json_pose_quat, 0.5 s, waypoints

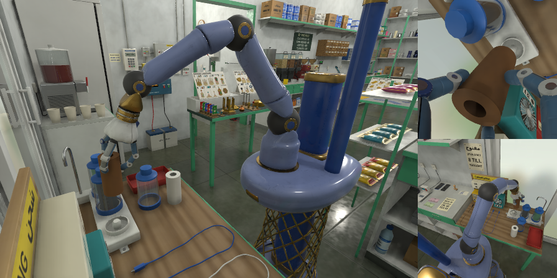R 620 -172 256, 37 -14 -92, -31 91 -27, 52, tips 0 -35 146, 28 17 146, -30 19 146. Base. Camera 696 449 559, -53 -77 -37, -83 56 1
{"arm": {"position": [0.620, -0.172, 0.256], "rotation": [0.174, -0.182, 0.962, -0.105], "gripper": 0.052, "thumb": [0.000, -0.035, 0.146], "index": [0.028, 0.017, 0.146], "middle": [-0.030, 0.019, 0.146]}, "base": [0.000, 0.000, 0.000]}

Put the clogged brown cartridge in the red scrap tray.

{"arm": {"position": [0.557, -0.252, 0.321], "rotation": [0.162, -0.123, 0.973, -0.110], "gripper": 0.037, "thumb": [0.000, -0.008, 0.135], "index": [-0.001, -0.003, 0.130], "middle": [0.000, -0.004, 0.129]}}
